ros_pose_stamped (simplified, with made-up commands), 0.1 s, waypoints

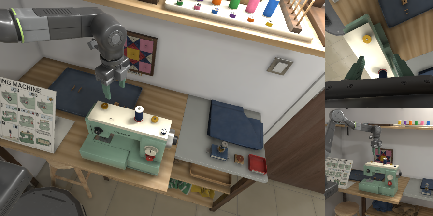R 440 -380 365, 1 -1 -100, 94 -34 1, 63. Base. Camera -25 -602 892, 64 6 -77, 23 -96 12
pose: {position: {x: 0.4396, y: -0.3799, z: 0.3646}, orientation: {x: 0.819, y: 0.574, z: 0.001, w: 0.005}}
gripper: {position: 0.0631}
base: {forward: 0.0000, left: 0.0000, turn_left: 0.000}

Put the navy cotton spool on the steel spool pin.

pose: {position: {x: 0.4502, y: -0.3450, z: 0.3647}, orientation: {x: 0.802, y: 0.597, z: 0.006, w: 0.002}}
gripper: {position: 0.0815}
base: {forward: 0.0000, left: 0.0005, turn_left: 0.000}
